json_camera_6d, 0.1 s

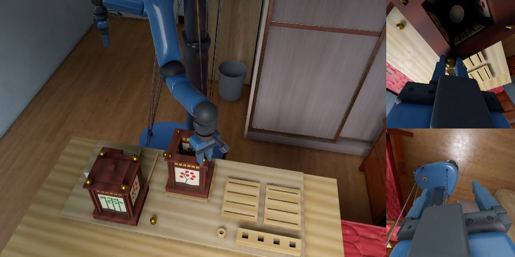R -455 -468 1769, 0 69 72, -22 -71 67, 94. L 39 107 1193, 0 69 73, 83 -40 38, 24. Base. Camera 1940, 0 -69 -72
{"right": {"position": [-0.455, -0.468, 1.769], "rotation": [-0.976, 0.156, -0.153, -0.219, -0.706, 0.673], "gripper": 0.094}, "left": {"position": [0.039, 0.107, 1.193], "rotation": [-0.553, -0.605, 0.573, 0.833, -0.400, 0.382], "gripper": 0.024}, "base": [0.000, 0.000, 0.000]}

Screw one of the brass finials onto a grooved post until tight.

{"right": {"position": [-0.454, -0.468, 1.768], "rotation": [-0.976, 0.156, -0.153, -0.219, -0.707, 0.673], "gripper": 0.094}, "left": {"position": [0.038, 0.109, 1.195], "rotation": [-0.534, -0.614, 0.581, 0.845, -0.387, 0.369], "gripper": 0.000}, "base": [0.000, 0.000, 0.000]}
